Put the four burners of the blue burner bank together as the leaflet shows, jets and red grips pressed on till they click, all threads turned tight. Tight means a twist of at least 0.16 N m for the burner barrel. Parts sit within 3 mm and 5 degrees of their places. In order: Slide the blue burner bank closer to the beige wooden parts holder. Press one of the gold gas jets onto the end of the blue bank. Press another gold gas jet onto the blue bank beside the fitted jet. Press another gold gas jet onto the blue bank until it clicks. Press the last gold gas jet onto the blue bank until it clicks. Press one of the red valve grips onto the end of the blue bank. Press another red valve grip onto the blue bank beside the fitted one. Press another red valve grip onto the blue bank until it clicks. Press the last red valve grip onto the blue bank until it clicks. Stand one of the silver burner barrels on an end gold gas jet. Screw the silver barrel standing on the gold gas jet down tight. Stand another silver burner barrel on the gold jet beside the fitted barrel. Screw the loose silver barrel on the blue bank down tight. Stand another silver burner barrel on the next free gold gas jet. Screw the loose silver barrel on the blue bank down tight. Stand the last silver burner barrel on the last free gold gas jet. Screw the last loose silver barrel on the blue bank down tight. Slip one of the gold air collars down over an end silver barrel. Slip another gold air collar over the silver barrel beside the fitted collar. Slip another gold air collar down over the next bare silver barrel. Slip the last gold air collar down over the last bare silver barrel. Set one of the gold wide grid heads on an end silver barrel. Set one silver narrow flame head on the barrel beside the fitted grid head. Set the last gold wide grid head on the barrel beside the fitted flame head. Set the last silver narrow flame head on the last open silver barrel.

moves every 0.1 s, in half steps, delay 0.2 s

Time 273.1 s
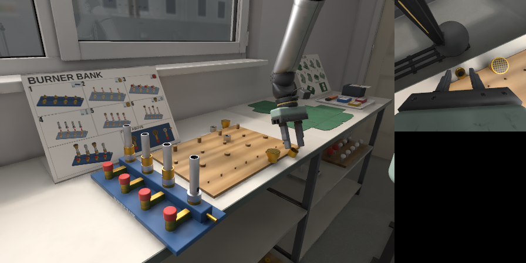C521 R581579424518589457408500462043e579449404

R498520501
R500514500
R500508500
hold
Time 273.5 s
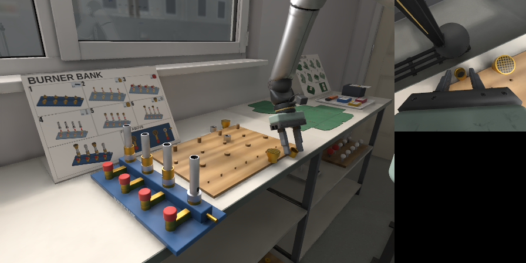C521 R580583424518588456408500462043e578452407

hold
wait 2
R500484500504502503500
R502470499509506509500
R502472495521514525500
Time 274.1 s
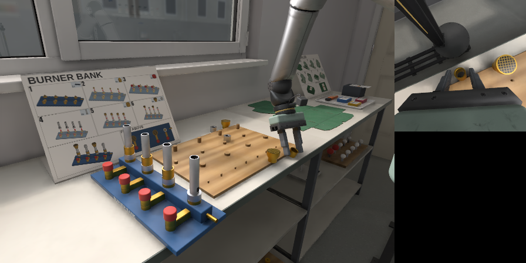C521 R580582424517589457407499462043e578451406

R502484495533522537500
R502500499532520534500
R497518504524516522500
R493526508511508510500
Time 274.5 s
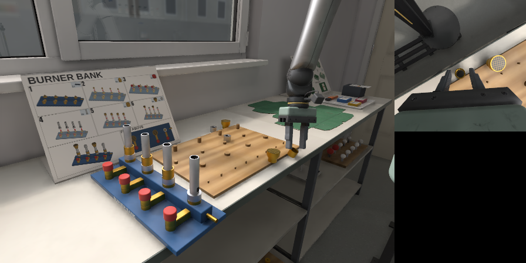C521 R581579424491597476405485473043e594438405

R494522507
R495514504501500502500
hold
hold
